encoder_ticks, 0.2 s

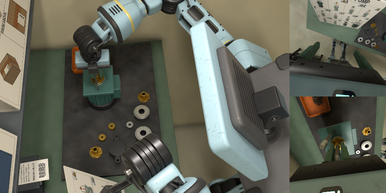R joints -20 119 46 92 -77 86 -58, 510 -460 170, -2 -10 -99, -99 16 0, 19. L joints 162 23 -86 78 127 -116 65, 442 121 460, 0 0 -100, 0 -100 0, 110. Torso joints 373. Base. Camera 488 421 1337, -9 -54 -84, -98 22 -4
1825,3402,2571,3100,1177,3024,1392,19,3886,2309,1067,2931,3489,732,2785,110,373,0,0,2048

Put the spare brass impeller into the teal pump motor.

1822,3401,2569,3101,1176,3021,1392,9,3886,2308,1067,2930,3489,732,2784,110,373,0,0,2048
